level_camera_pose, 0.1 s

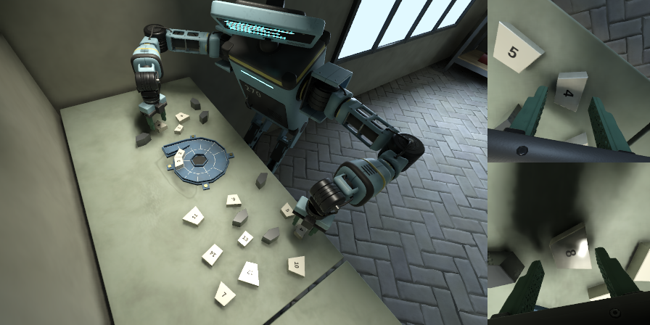R -333 721 789, 0 100 0, 48 1 88, 63. L 260 719 312, -2 100 0, 82 1 -57, 51. Base. Camera 768, 6 78 63, 100 -8 0
R417680447500600500548501588063 L565680328498600500582501443051 B500500500

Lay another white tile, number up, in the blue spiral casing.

R417681448
